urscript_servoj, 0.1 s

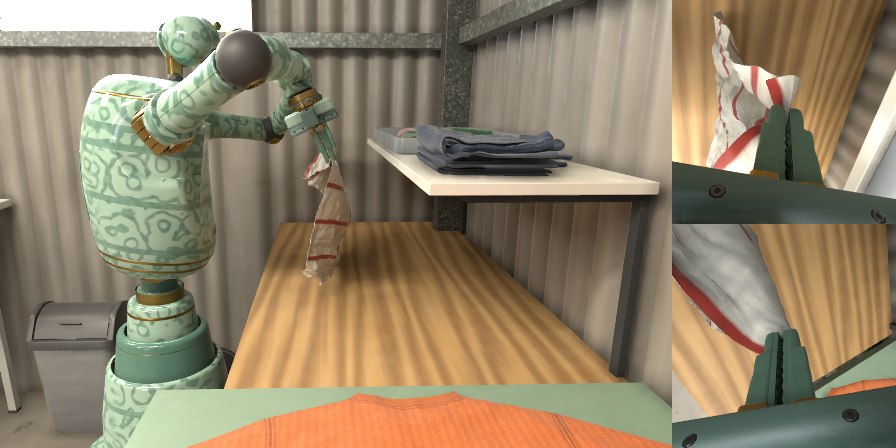R joints 136 54 -106 132 -122 105 -33, 430 -229 1112, 41 -10 -91, 88 -23 42, 2. L joints 86 34 -52 117 123 -140 19, 500 142 1111, 44 -11 -89, 86 -23 45, 2. Torso joints 303. Base. Camera 225 -1365 1229, 18 96 -23, 98 -19 0
servoj([2.3739, 0.9489, -1.8424, 2.3046, -2.1254, 1.8326, -0.5802]) # right
rq_move(250) # right
servoj([1.5043, 0.6019, -0.9066, 2.0489, 2.1431, -2.4400, 0.3245]) # left
rq_move(250) # left
set_torso([0.303])
set_base([0.000, 0.000, 0.0000])

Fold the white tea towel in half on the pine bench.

servoj([2.4404, 0.9965, -1.8340, 2.2802, -2.1089, 1.8395, -0.7123]) # right
rq_move(242) # right
servoj([1.6079, 0.5857, -0.9463, 2.0326, 2.1814, -2.4490, 0.4265]) # left
rq_move(255) # left
set_torso([0.304])
set_base([0.000, 0.000, -0.0001])
